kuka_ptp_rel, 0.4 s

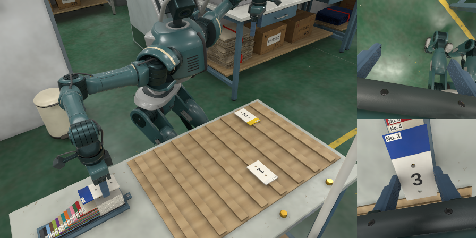R joints 77 124 -73 89 -84 97 -94, 131 -680 908, -1 -1 -100, -87 50 0, 55. L joints 171 83 -133 125 -61 115 -135, 273 359 1014, 1 1 -100, 1 -100 -1, 110. Torso joints 262. Base. Camera 609 -1002 1570, -40 66 -63, 88 48 -6

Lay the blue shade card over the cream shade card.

R: PTP_REL {A1 0.19, A2 0.14, A3 -1.22, A4 0.39, A5 -0.04, A6 -1.08, A7 0.11}
R: GRIP(44.8)
